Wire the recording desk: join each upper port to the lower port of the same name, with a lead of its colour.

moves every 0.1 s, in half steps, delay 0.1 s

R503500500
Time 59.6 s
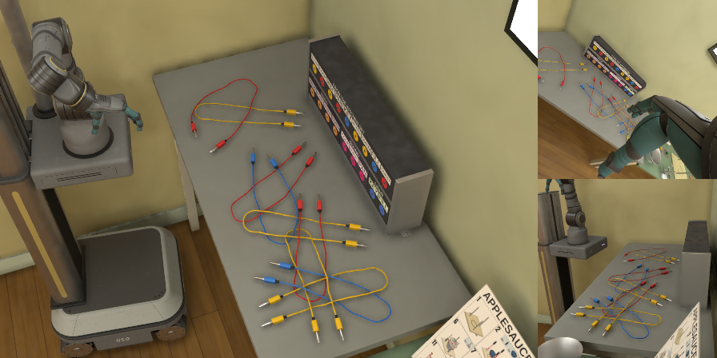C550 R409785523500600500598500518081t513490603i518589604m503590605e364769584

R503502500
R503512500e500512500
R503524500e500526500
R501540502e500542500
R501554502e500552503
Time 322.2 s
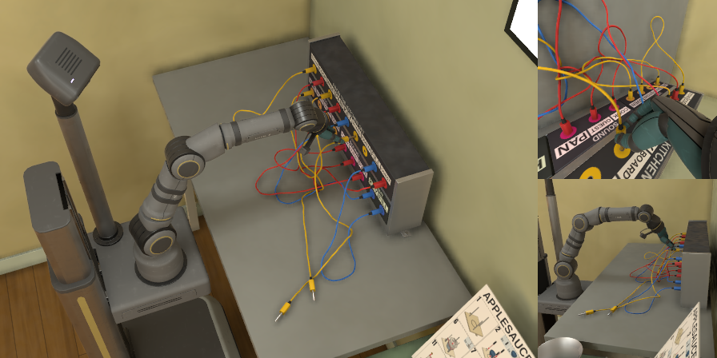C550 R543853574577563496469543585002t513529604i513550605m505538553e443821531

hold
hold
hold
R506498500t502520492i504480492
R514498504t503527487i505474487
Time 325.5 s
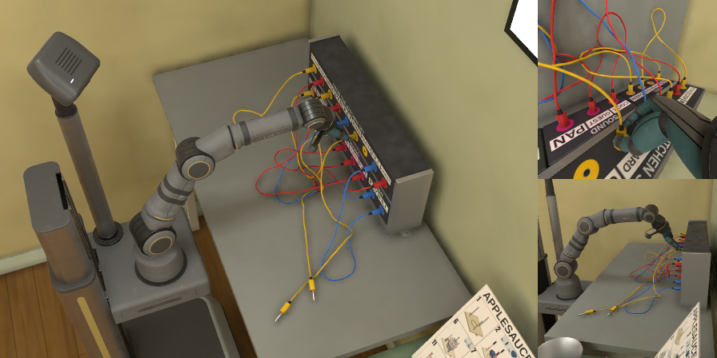C550 R548853576577563496469543585012t512523604i513557605m505537554e449825533

Rt500497500m500500505
Rm500500505
hold
R495494497m500500502
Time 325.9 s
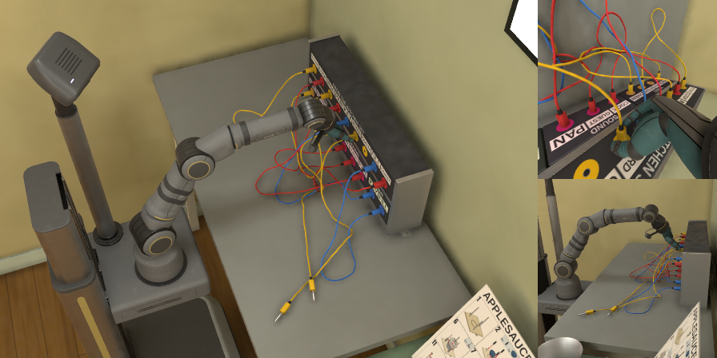C550 R548853576577563496469543585018t512518604i513560605m505536561e449825533

R483486493500502500500
R464472483503510500500
R438458469507524502500
R426458445510542502500
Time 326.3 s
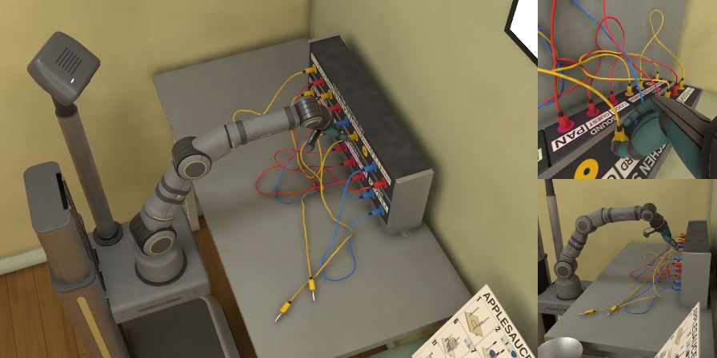C550 R545851575577563495471542586018t512518604i513560605m505536562e447823532

R428474414515562503500
R443500391518576503500
R459520377520582501500
R470532373520580499500
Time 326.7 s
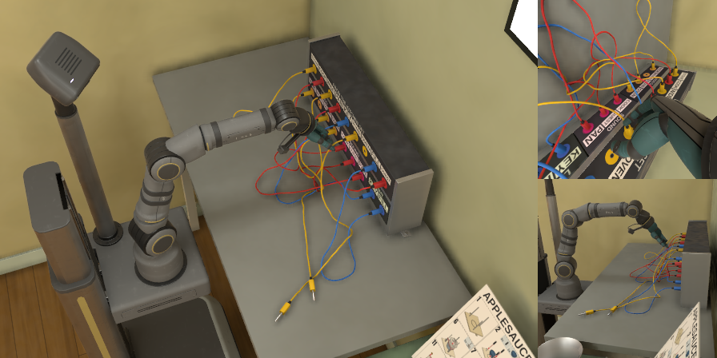C550 R535847562572565476499535594018t512518604i513560605m505536562e432816525

R476536378519576497500
R480538382517572496500
R481540387516570494500
R483540388515568493500
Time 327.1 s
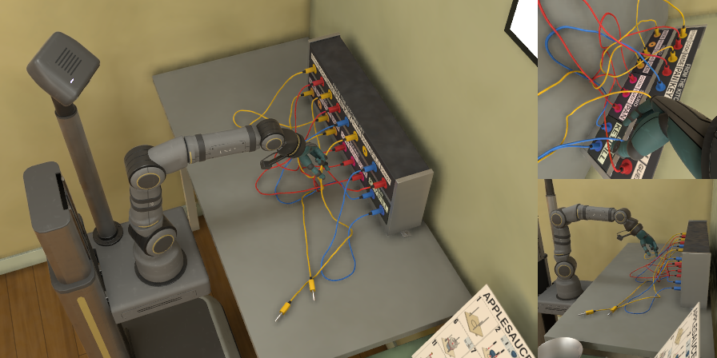C550 R530853542559567456537526589018t512518604i513560605m505536562e421814517

R482542391513566491500
R482542391512564490500
R484544392512562490500
R485544391511562488500
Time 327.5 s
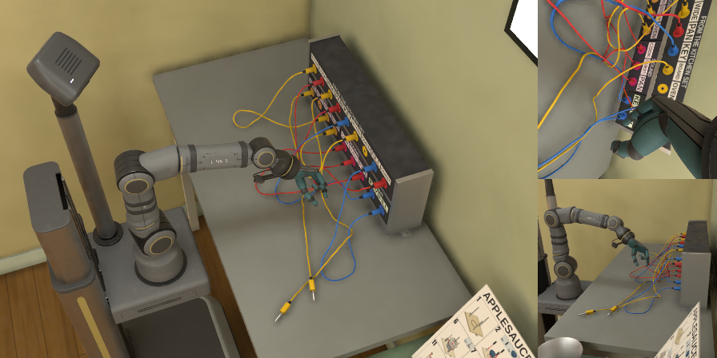C550 R527859525545568443566517573018t512518604i513560605m505536562e415814513

R485546391509560489500
R486546395508558488500
R485548400506556489500
R487550408505556488500
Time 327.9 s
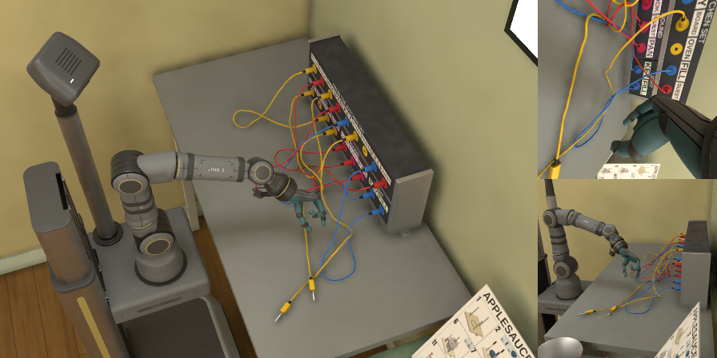C550 R524866509530569434586510549018t512518604i513560605m505536562e413814514

R488552415505554488500
R491552428504548489500
R494550444502540490500
R497542463502530493500
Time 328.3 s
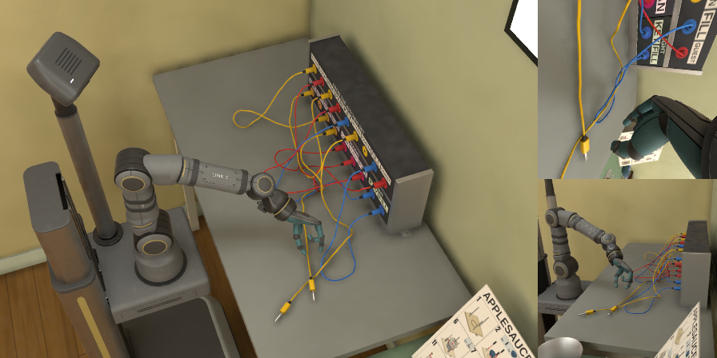C550 R521874496515570430597503524018t512518604i513560605m505536562e415814515

R500532479500522494500
R501522489
R500514494500508497500
hold
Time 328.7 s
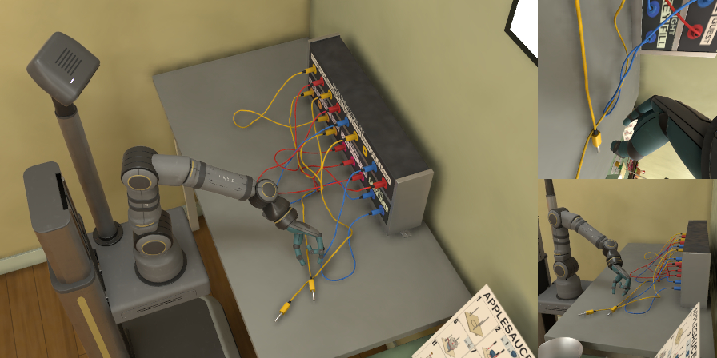C550 R521879492509569429599500513018t512518604i513560605m505536562e419814516

hold
hold
hold
R502504493t501502500i500498500
R503510485501502502500t501503500i500497499
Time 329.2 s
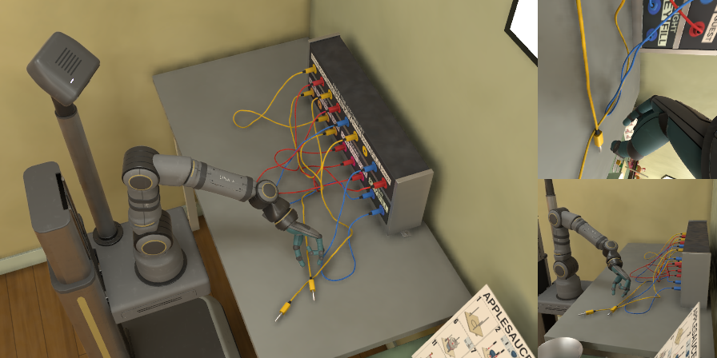C550 R521880492508569429599500511018t512518604i513560605m505536562e419814516

R502518469t501507499i501492498m500500499
R503528458t500500501i500499500m500500501
R503538458500502500500t500504499i500496499m500500499
R504546465t499498501i499504501m500500501
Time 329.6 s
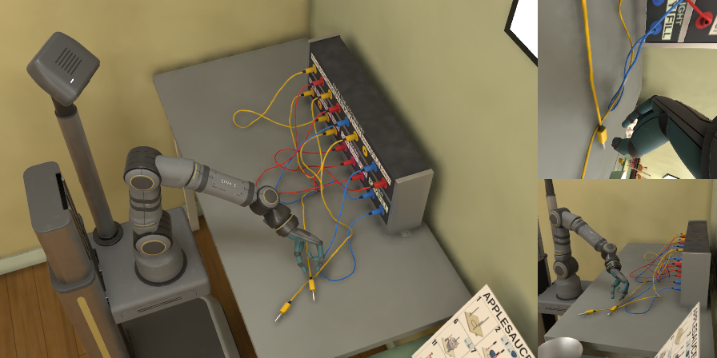C550 R521883487507570429599500510012t513521604i513556605m505536562e421814516

R502548477
R501542489t500501501i500501501
R500534497t500505500i500497500
R502522499t500506500i500496500
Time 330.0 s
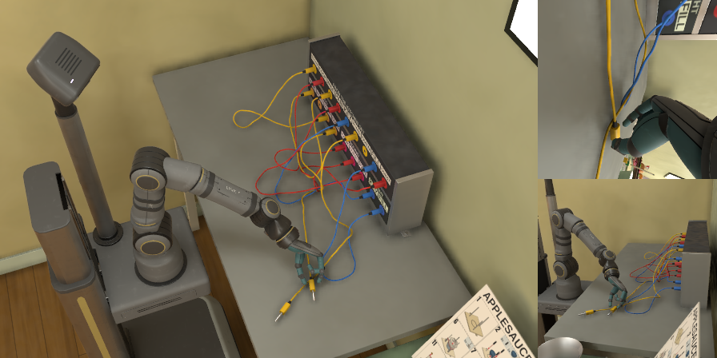C550 R521890484507570429600500510013t513521605i513558605m505536562e425814516

R503514500t500506500i500495500
Rt500505500i500496500
Rt500505500i500495500
Rt500505500i500495500
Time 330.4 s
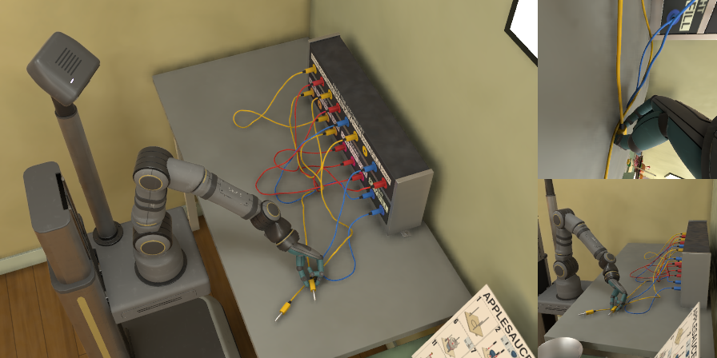C550 R521892484507570429600500510004t513528605i513553605m505536562e426814517

Rt500504499i500497499
Rt501510497i501491497m500500499
Rt502516495i503485495m500500497
Rt502517494i503484495
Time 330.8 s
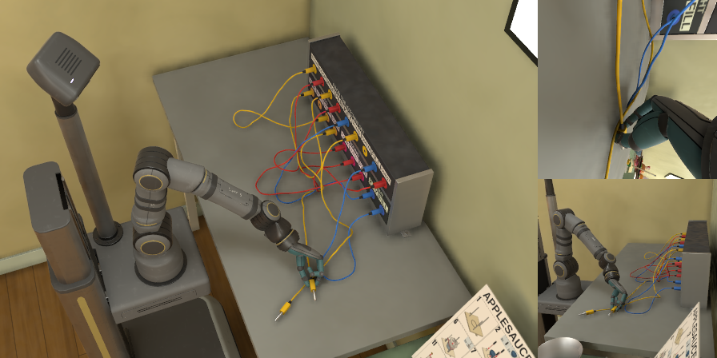C550 R521892484507570429600500510002t512529605i513552605m505536562e426814517

Rm500500497
R500500500m500500497
hold
R500492500
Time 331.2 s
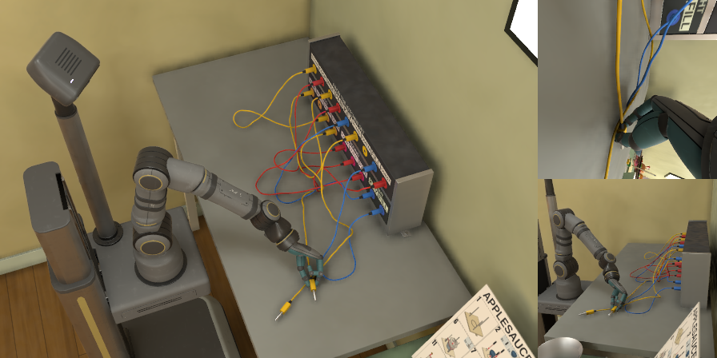C550 R521892484507570429600500510001t512530605i514551606m505536558e426814517

R500482500m500500497
R502462499500494503500
R502444499500488503500
R503432503498482504500t502515495m500500498
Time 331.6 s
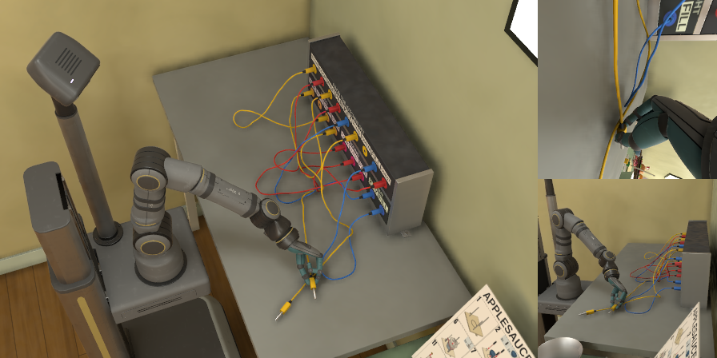C550 R521889484507570429599501511001t512531605i514551606m505536555e425814516

R502426509500476506500
R503428519498472507500
R505434530498468507500m500501499
R506440540497464508500
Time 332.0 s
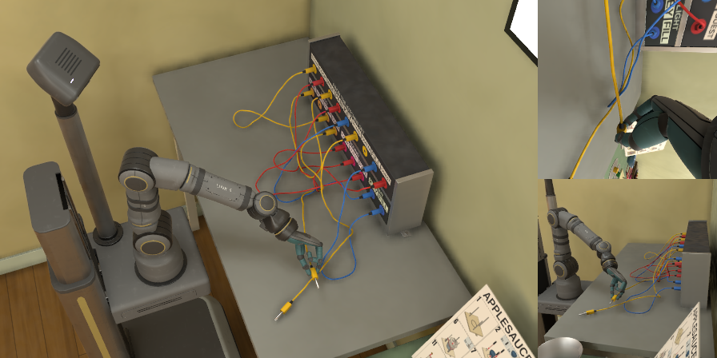C550 R521878485514570430597503523001t512530605i514551606m505536554e418814515

R508444549497460508500
R509446556495458510500
R511444562495454510500
R512444572494450511500
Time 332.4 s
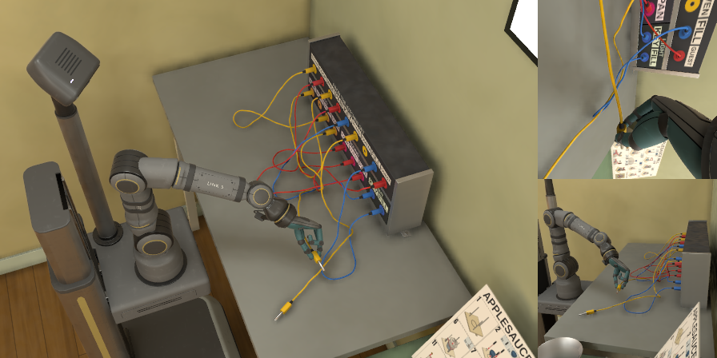C550 R523869493525569432591508542001t512530605i514551606m505537553e413814514

R514442580494446511500
R516442589492442512500
R517440596489436512500
R518442603488432513500
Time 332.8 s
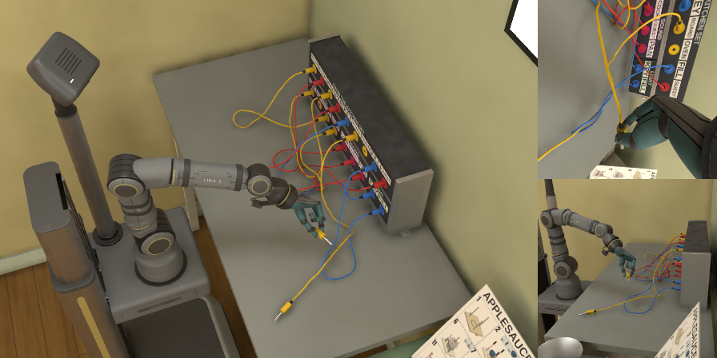C550 R525861505539569439575515565001t512530605i514551606m505537553e411814511

R518444609486426512500
R520450615485424510500
R520456618484422509500
R522464621483420504500
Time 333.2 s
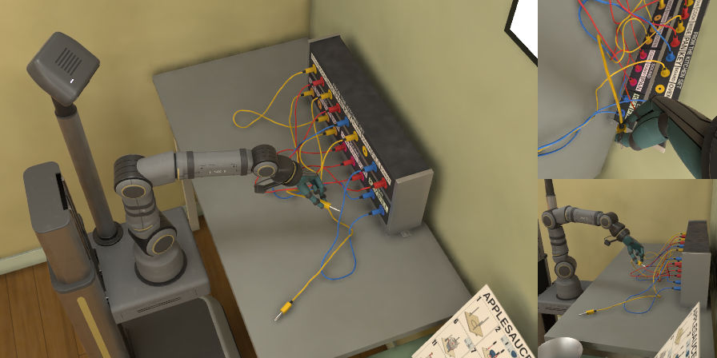C550 R529852522555568452545524586001t512530605i514551606m505537553e415814510

R522472621483420504500
R528484621483418502500
R537492619482418500500
R544506610483426499500
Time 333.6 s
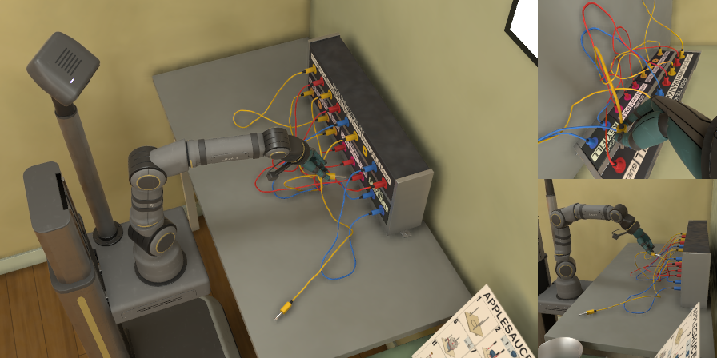C550 R533848541570566472506533594001t512530605i514551606m505537553e423814516

R551516593486436496500
R550524567490452498500
R545526546493466498500
R535524528496478498500
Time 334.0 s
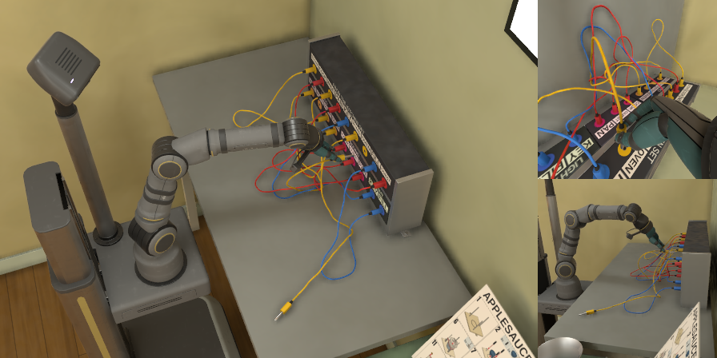C550 R540850555576564491476541588001t512530605i514551606m505537553e435817527

R526518515
R517512507499492498500
R511506504
hold
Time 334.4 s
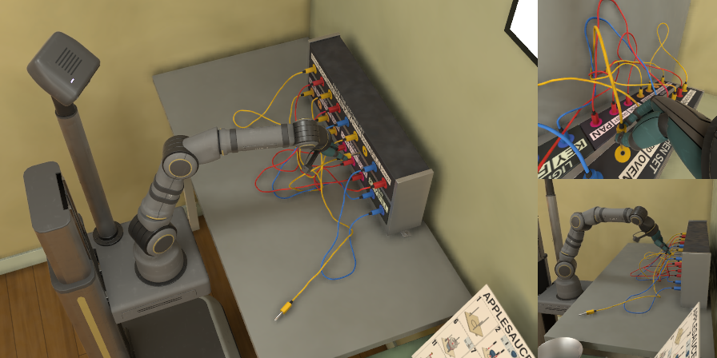C550 R544853558577564496469542585001t512530605i514551606m505537553e441820530

hold
R502500499
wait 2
R502500499502502499500
R502498499502504493500
R503498500503506492500t503515494
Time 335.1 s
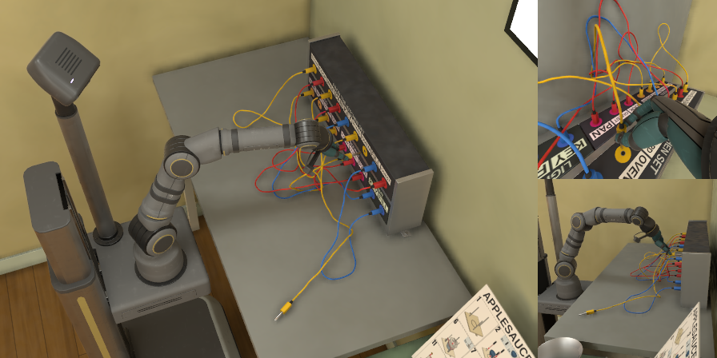C550 R545853558577563497469542585001t512530605i514551606m505537553e441820531

R507498502503504492500
R511500504
R515500505
R517500504
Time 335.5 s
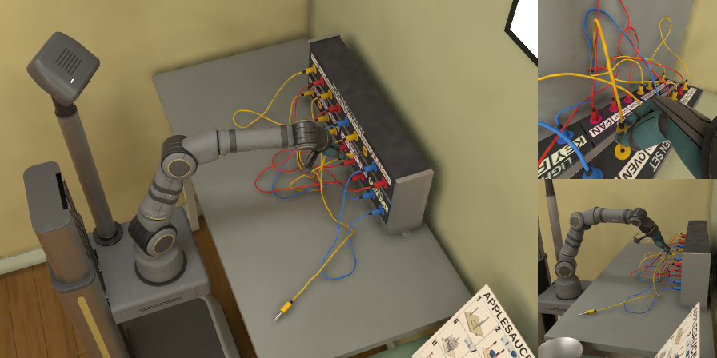C550 R546853559580560496473542587001t513530605i514551606m505537553e440820530

R517500504
R517500504
R515498505
R514500504
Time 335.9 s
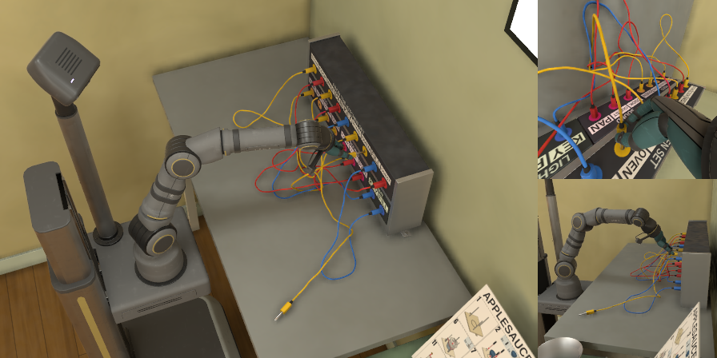C550 R548853560580560496473542587001t513530604i514551606m505537553e442821531

R510498502
hold
hold
hold
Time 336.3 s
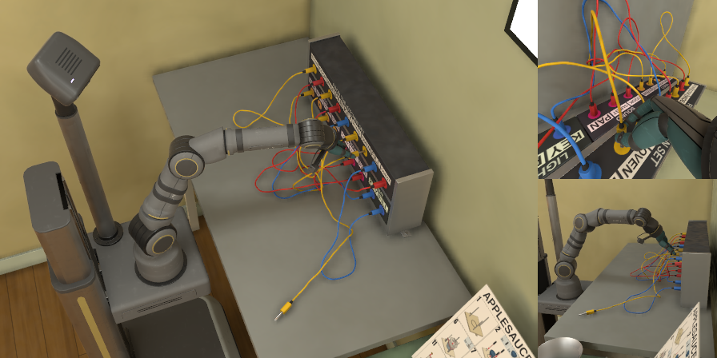C550 R550853560580560496473542587001t513531604i514551606m505537553e444822532

Rt502517494i502483493
R510500502t503525489i504475488
R518500506t504529486i505471485
R526500509t504530485
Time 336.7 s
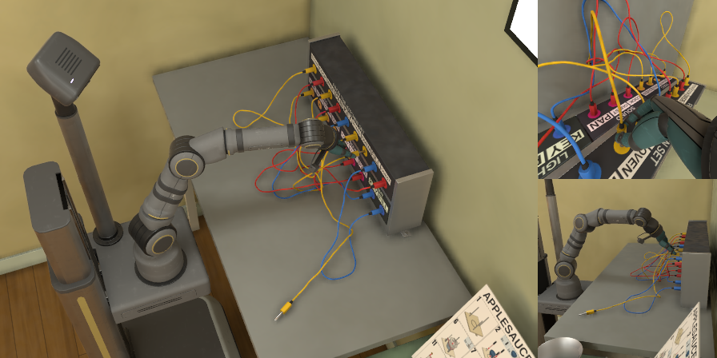C550 R550853560580560496473542587001t512531604i513551606m505537553e444822532

R530500511i506471485
R533500511
R533500511
R532502509
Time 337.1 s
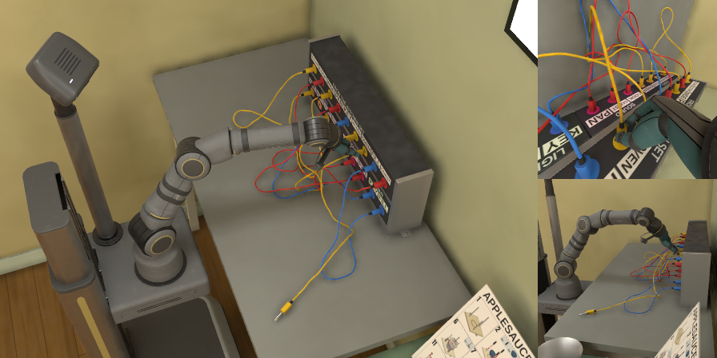C550 R553853562580560496473542587001t513531604i513551606m505537553e448825533

R526502509
hold
R518502506
hold
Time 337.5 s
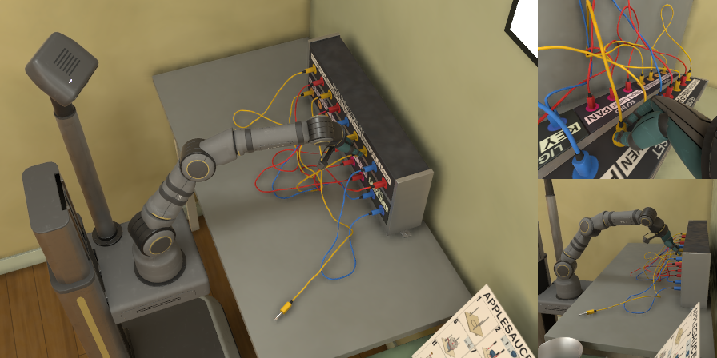C550 R555853562579561496472542587001t514531604i514551606m505537553e451827534

R517502504
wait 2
R503502500
R493502495
R490502495
hold
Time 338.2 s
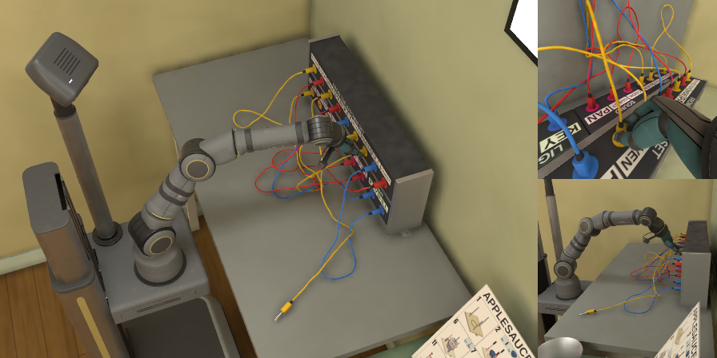C550 R555853562579561496472542587001t514531605i514551606m505537553e451826534

R495500497
hold
hold
hold
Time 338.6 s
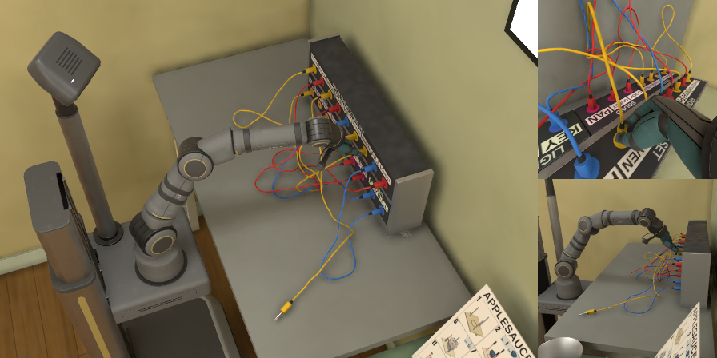C550 R554853562580560496473542587001t512531604i513551606m505537553e449825533

R499498498
Rt507530485
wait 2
Rt505526488i505475488
Rt502511496i502489496
Rt500499500i500501500
Rt500499500i500501500
Rt500498500i500501500
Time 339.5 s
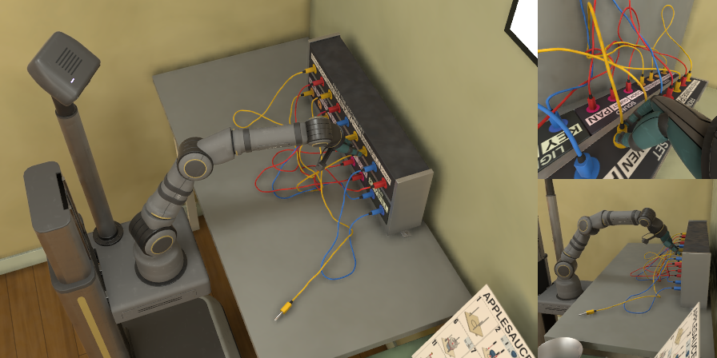C550 R554853562580560496473542587002t512530605i513552606m505537553e449825533

Rt501498500i500501500
Rt501495500i500503500
Rt501490500i500510499m500499504
Ri500508499
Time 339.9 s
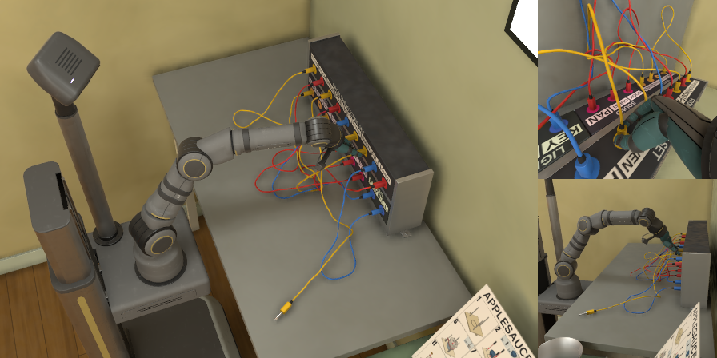C550 R554853562580560496473542587008t512526605i513555606m505537553e449825533

Ri500504500m500499506
Rm500500505
Ri500499500m500500505
hold
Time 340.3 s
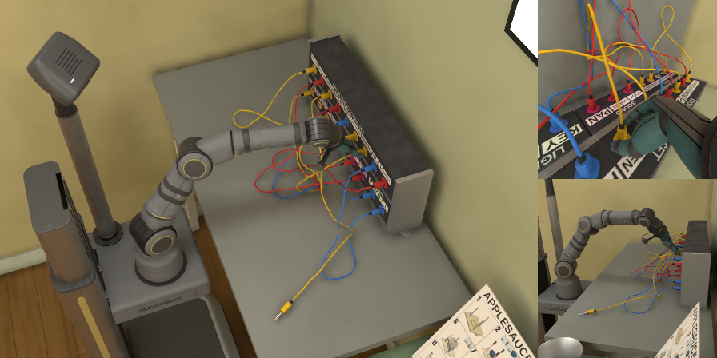C550 R554853562580560496473542587018t512518605i513561606m505536560e449825533

R492492497500502500500
R478484490500506500500
R456466483501518502500
R435454471504534502500
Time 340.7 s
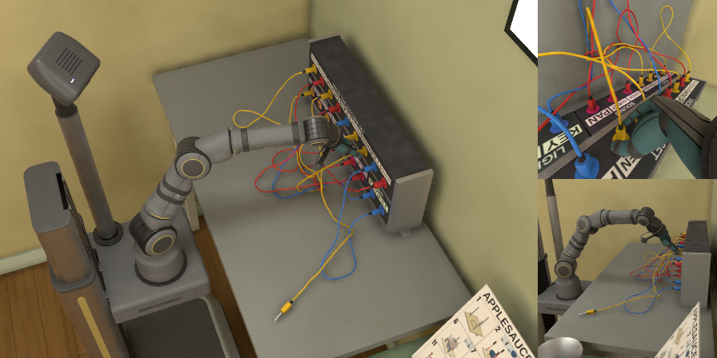C550 R552852561580560495474542587018t512518605i513561605m505536562e448824533

R429458458508550503500
R435474443511564501500
R448494434513568502500
R460506429511568501500
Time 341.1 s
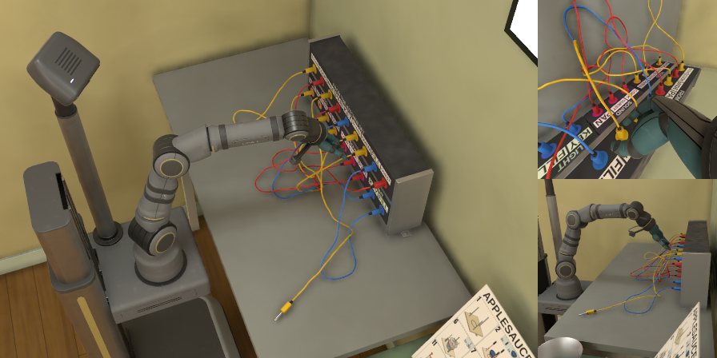C550 R542846554576561477497538592018t512518605i513561605m505536562e435818529

R468512430511566501500
R472514431510564499500
R477516433511562498500
R477518433510560496500
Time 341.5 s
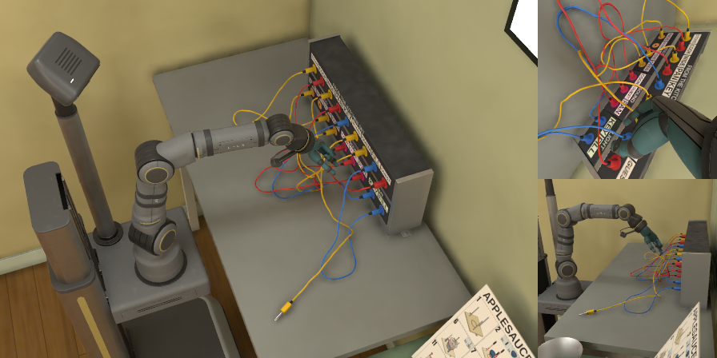C550 R536848543564563456529533590018t512518605i513561605m505536562e426815522

R478520432510560496500
R477522430509562495500
R477524425509564495500
R476526420508568493500
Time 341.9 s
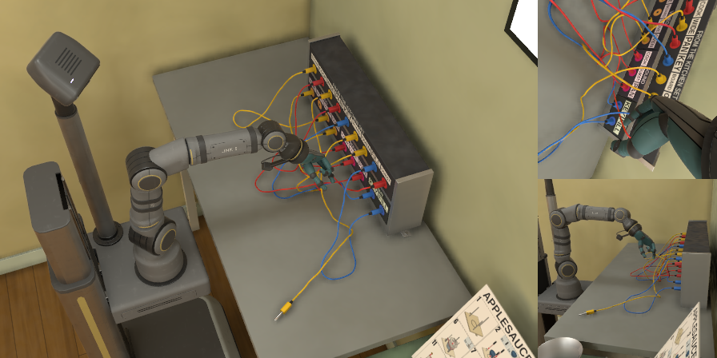C550 R532851532549565442556528578018t512518605i513561605m505536562e422814516

R475528413509572492500
R473530407508576491500
R471534396508582488500
R469540387507590486500
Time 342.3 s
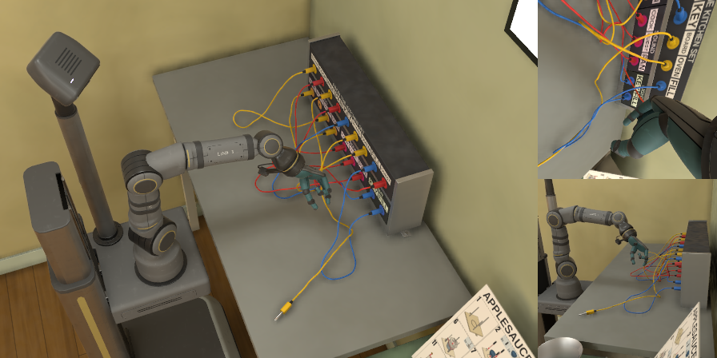C550 R527856519527566430582522553018t512518605i513561605m505536562e420814513

R465546377507596483500
R463550368504600483500
R460554365503602482500
R460558362500602482500
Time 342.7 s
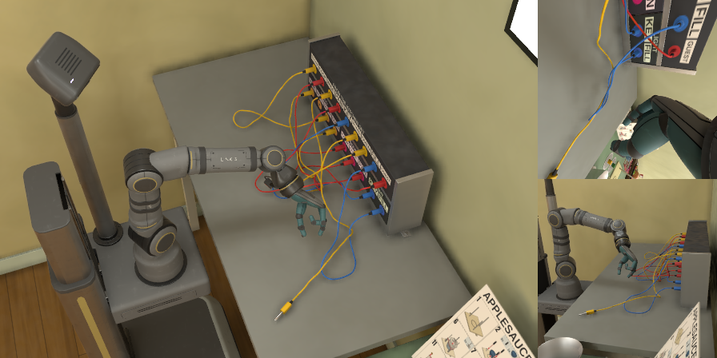C550 R521863500496568427599514508018t512518605i513561605m505536562e420814515

R463562371498600483500
R466564381497596484500
R473560404495582485500
R481552429494566490500e570524548
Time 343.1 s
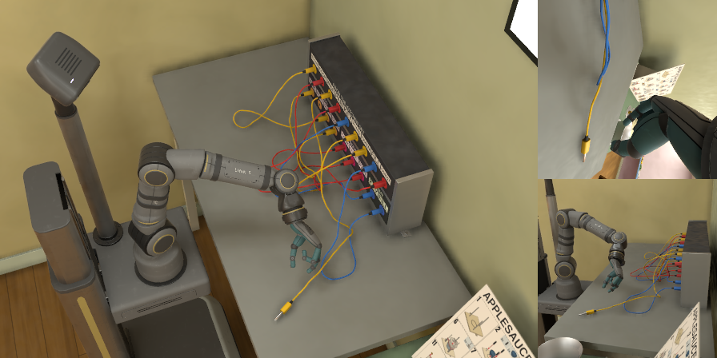C550 R514872481466569436590505457018t512518605i513561605m505536562e428815520

R489542457496546493500
R495530476496530495500
R498520489
R499512496499508498500
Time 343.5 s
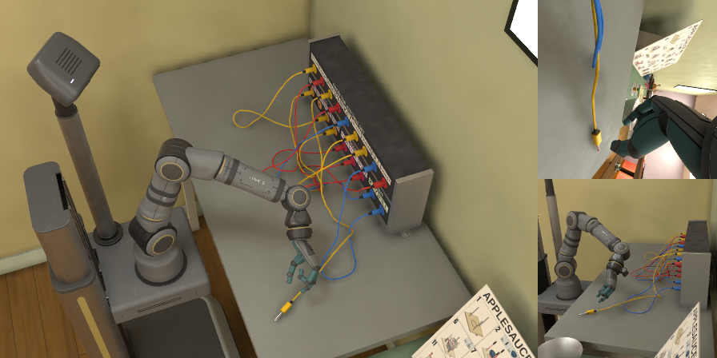C550 R511879474453569445576501435018t512518605i513561605m505536562e438818526

R500506497500504500500
hold
hold
hold
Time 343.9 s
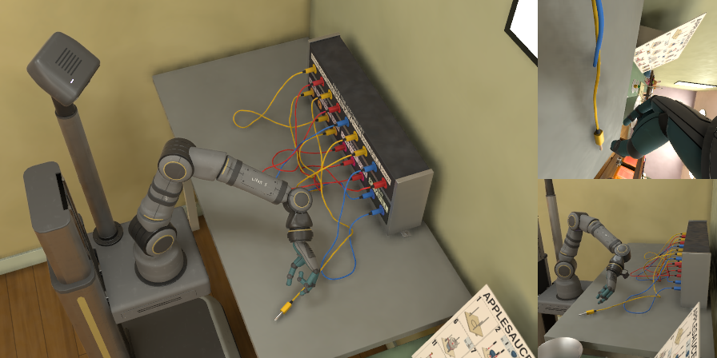C550 R511880473452569446574500433018t512518605i513561605m505536562e440819527

R496504495t500501500
R490508488502500499500t500506499i500495499
R480518477502498499500t500502500i500498500
R471526470503498497500t500504499i500497499
R471538470t500499500i500500501
